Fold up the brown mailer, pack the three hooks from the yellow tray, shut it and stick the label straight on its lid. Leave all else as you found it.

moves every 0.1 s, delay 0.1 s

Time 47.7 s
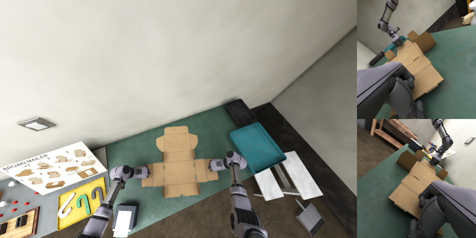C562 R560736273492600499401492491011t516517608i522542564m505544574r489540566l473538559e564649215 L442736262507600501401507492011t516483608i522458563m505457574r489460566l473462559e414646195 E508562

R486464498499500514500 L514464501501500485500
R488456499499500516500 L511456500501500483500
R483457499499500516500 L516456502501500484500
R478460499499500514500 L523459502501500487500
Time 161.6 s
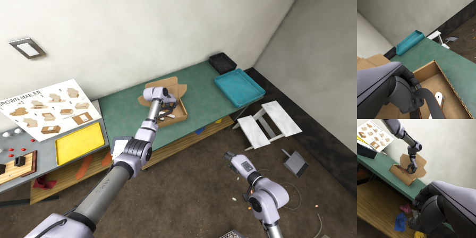C562 R565665276484594531457466584030t515525624i522569625m505569625r489540566l473538560e587635161 L487677367500600500414500449015t514471624i522441625m505441625r488458556l472460552e458619278 E508562

L500523501
L500515501
L500508500
hold
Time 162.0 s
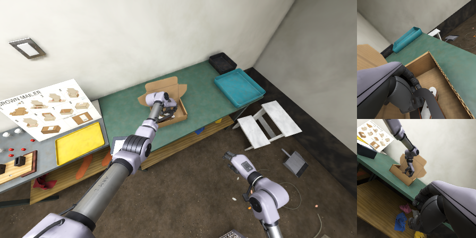C562 R565665276484594531457465584030t515525624i522569625m505569625r489540566l473538560e587635161 L487687367500600500414500449015t514471624i522441625m505441625r488458556l472460552e458615281 E508562

L500500500
hold
hold
hold
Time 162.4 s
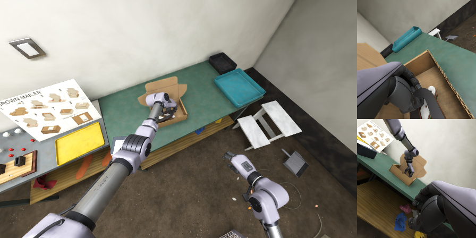C562 R565665276484594531457466584030t515525624i522569625m505569625r489540566l473538560e587635161 L487688367500600500414500449015t514471624i522441625m505441625r488458556l472460552e458615281 E508562

Lt502487497i499507498m500505498
Lt501500500i500501500m500501500
Lt500501500i500499500m500499500
hold
Lt500500499i500499500m500499500
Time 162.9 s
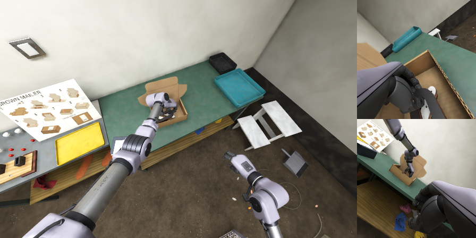C562 R565665276484594531457466584030t515525624i522569625m505569625r489540566l473538560e587635161 L487688367500600500414500449018t515473625i522440626m505440625r488458556l472460552e458615281 E508562

Li500499500m500499500
Lt500504500i501495500m500494500r500500501
Lt500507500i501490500m500491500r500501505l500501504
Lt500507500i501490499m500491500l501502505
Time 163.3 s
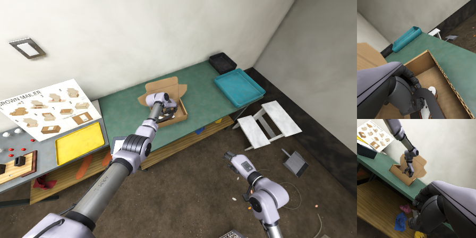C562 R565665276484594531457466584030t515525624i522569625m505569625r489540566l473538560e587635161 L487688367500600500414500449024t514475624i522436626m505436625r488458556l472460552e458615281 E508562

Lt501503500m500494500r500501505l501502506
Lt501499500r500501505l500501504
Li500499500r500501505l500500503
hold
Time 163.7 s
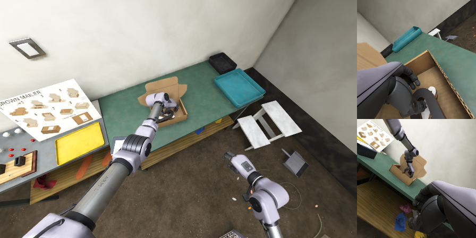C562 R565665276484594531457466584030t515525624i522569625m505569625r489540566l473538560e587635161 L487688367500600500414500449036t515479624i523428625m505429625r489460563l473463558e458615281 E508562

hold
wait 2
R489503522504491493500 L500476500t500497500i500502500m500503500
R478506544509480487500 L501451500499499500500t500495500i499506500m500505500
R468505559512474485500 L500438499497494497500i500504500
